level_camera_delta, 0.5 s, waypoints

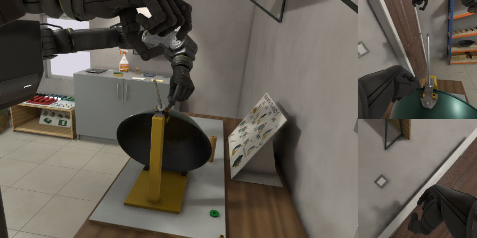R -5 29 356, 63 77 -10, 76 -64 -12, 11, tips 14 23 91, 14 56 92, 5 36 62, -8 34 55, -17 33 50. L -12 214 742, -37 91 -19, -45 0 89, 0, tips 25 -62 88, 15 -54 105, 5 -38 53, -9 -35 48, -18 -35 44. Base. Camera 538, 3 33 94, 100 -8 0

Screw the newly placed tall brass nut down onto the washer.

R500500500500500500501t500500500i501499500m500500500r500500500l500500499 L499499499518464483507t490536517i497500500m500502508r501501507l501501505 B500500500
